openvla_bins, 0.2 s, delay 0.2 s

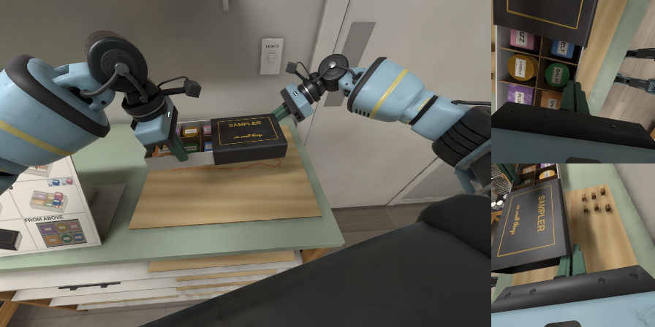R 68 -125 560, -76 51 39, -16 -74 65, 2. L -147 -20 428, 19 61 77, 16 75 -64, 2. Base. Head -18 47. Camera 1379, 0 -68 -73

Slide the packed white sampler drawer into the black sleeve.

118 129 127 128 129 128 0 128 128 128 128 128 128 0 128 128 128 128 128
